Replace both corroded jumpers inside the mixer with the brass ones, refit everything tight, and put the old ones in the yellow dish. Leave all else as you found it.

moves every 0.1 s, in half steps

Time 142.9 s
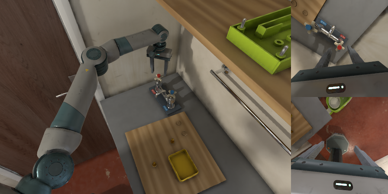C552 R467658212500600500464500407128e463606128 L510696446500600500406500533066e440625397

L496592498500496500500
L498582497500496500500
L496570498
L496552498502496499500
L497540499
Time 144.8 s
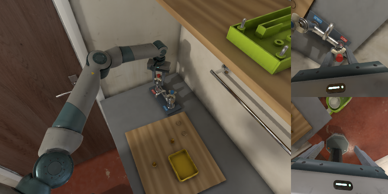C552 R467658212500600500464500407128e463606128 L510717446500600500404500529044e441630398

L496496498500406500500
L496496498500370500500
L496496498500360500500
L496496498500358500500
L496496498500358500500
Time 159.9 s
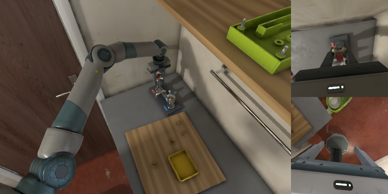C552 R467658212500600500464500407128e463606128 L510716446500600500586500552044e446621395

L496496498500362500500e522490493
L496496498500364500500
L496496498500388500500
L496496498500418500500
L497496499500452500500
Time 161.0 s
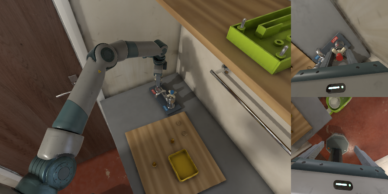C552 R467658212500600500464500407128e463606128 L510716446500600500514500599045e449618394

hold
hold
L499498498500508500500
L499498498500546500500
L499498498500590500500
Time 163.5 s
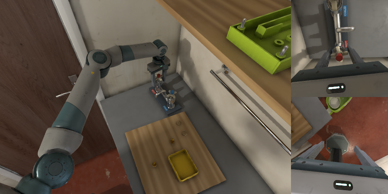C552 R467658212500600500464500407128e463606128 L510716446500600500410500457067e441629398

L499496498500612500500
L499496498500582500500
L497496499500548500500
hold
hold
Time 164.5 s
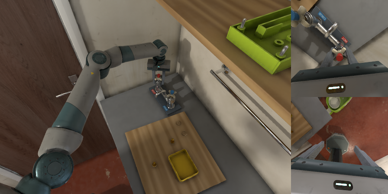C552 R467658212500600500464500407128e463606128 L510716446500600500401500514044e441630398

L497496499500454500490
L497496499500410500500
L497496499500378500500e517490497
L497496499500364500500
L497496499500362500500
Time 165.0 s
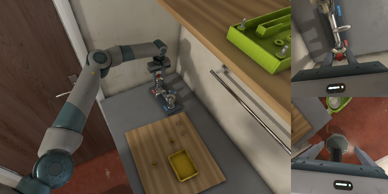C552 R467658212500600500464500407128e463606128 L510716446500600500411500454044e442628397

L497496499500360500500
L496496498500360500500
L496496498500360500500
L496496498500360500500
L496496498500362500500
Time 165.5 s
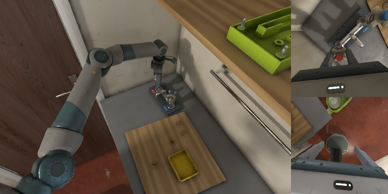C552 R467658212500600500464500407128e463606128 L510716446500600500494500400044e443626397

L496496498500362500500
L496496498500360500500
L496496498500360500500
L496496498502360499500
L496496498502360499500
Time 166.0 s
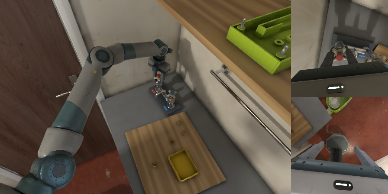C552 R467658212500600500464500407128e463606128 L510716446500600500583500444044e444624396

L496496498500360500500
L496496498500362500500
L496496498500362500500
L496496498500360500500
L496496498500360500500e518486491
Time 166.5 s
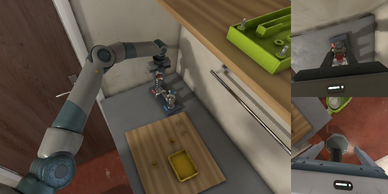C552 R467658212500600500464500407128e463606128 L510716446500600500591500542044e446621395

L496496498500360500500
L496496498500366500500
L497496499500388500500
L497496499500418500500
L497492499502452499500
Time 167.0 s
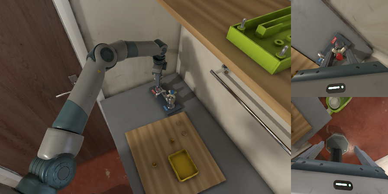C552 R467658212500600500464500407128e463606128 L510716446500600500524500597044e449618394

L498488497
L498488497
L498490497500498500500
hold
hold
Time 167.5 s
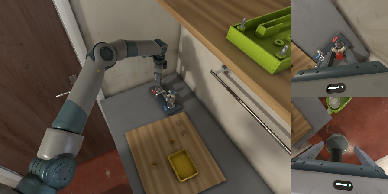C552 R467658212500600500464500407128e463606128 L510714446500600500514500599044e449617393

L497496499
hold
L497486499
L496470498
L493450493
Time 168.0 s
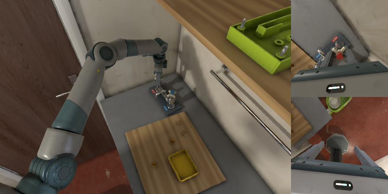C552 R467658212500600500464500407128e463606128 L510712446500600500514500599044e448616393

L487432480
L478430457500506500500
L463448429500514500500
L453470409500522500500
L445486397497526499500
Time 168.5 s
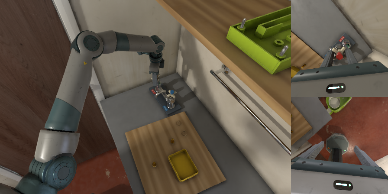C552 R467658212500600500464500407128e463606128 L504702434500600502522498597044e439602391

L446494395497526499500
L445498393497528499500
L447510396498528501500e463452478
L450528401498528501500
L457552416498528501500
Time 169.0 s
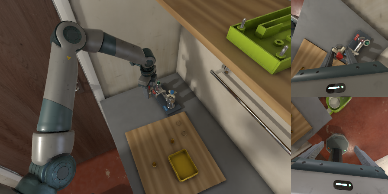C552 R467658212500600500464500407128e463606128 L493705412500600501542499591044e428589386

L467576436498526501500
L477596455498526501500
L484606470498528501500
L487598480500528500500
L493582488500528500500
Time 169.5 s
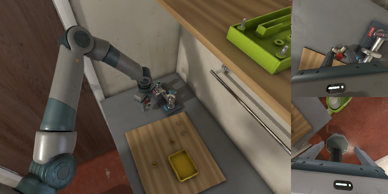C552 R467658212500600500464500407128e463606129 L489726405500600500559500581044e431595389

L496562493500522500500
L498546497500514500500
L497530499
L497518499
L497508499
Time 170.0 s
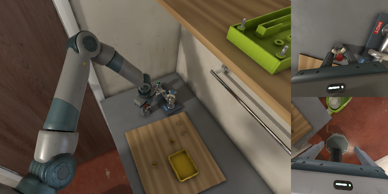C552 R467658212500600500464500407128e463606128 L489735404500600500566500575044e435602391

L497504499
hold
hold
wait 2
L497500499500500500523
hold
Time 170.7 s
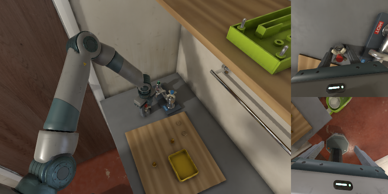C552 R467658212500600500464500407128e463606128 L489735404500600500566500576067e436602391

hold
hold
L498484497
L498460497
L497430499
L497402499
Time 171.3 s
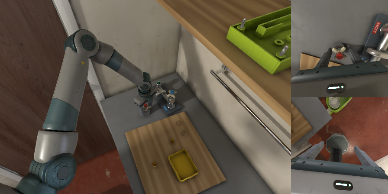C552 R467658212500600500464500407128e463606128 L489730404500600500566500575067e434599390

L499386503
L503380512
L515396535
L531428565
L546458592500500500466
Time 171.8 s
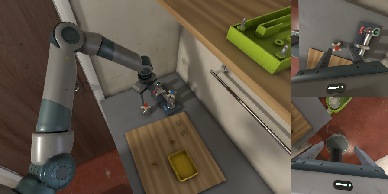C552 R466658212500600500464500407128e463606128 L492708409500600500566500575067e426591387

L551482605
L553490611
L552492609
L548492604
L546492596
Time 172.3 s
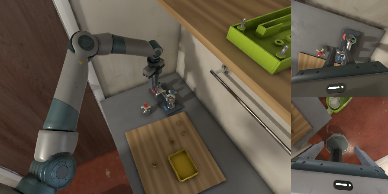C552 R467658212500600500464500407128e463606128 L503706433500600499566501575033e436605392

L537498583
L529504565
L518506543
L508502524
hold
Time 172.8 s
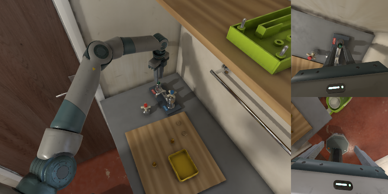C552 R467658212500600500464500407128e463606128 L510706446500600500566501575033e445616394

hold
hold
hold
L498510501
L498522501
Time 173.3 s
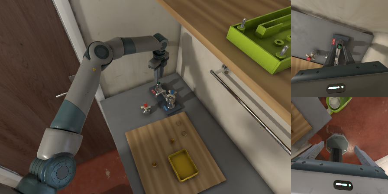C552 R467658212500600500464500407128e463606128 L510707446500600500566500575033e445616394

L500530500
L498532501
L497530499
L497528499
L498520497
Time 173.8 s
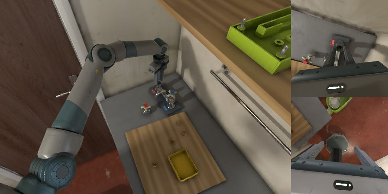C552 R467658212500600500464500407128e463606128 L510714446500600500566500575033e447620395

hold
hold
L497498499499500498468
hold
hold
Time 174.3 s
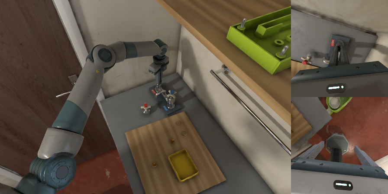C552 R467658212500600500464500407128e463606128 L510715446500600500566500575011e447621395

hold
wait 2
L497482499
L496464498
L497440495
L498424489
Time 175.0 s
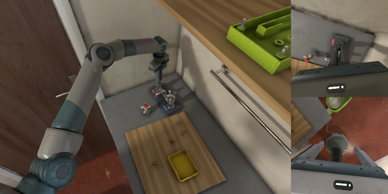C552 R467658212500600500464500407128e463606128 L510709446500600500566500575011e446618395

L502408466500506500500
L506400442500514500500
L513404414500520500500
L514416394500522500500
L516438379500522500500
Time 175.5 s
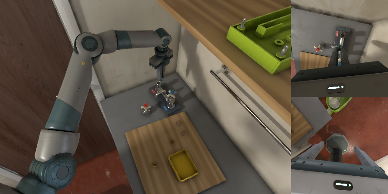C552 R467658212500600500464500407128e463606128 L512690431500600501574499568011e439605392

L518460371498522501500e484448482
L520478365497522499500e492458484
L520490362497522499500
L521500360497522499500
L521506360497522499500
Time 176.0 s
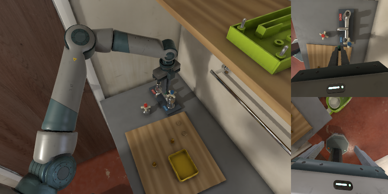C552 R467658212500600500464500407128e463606128 L517687403500600501584499555011e436594388

L521518364497522499500
L521532367497522499500
L520544370497522499500
L520548370497522499500
L518550371497522499500
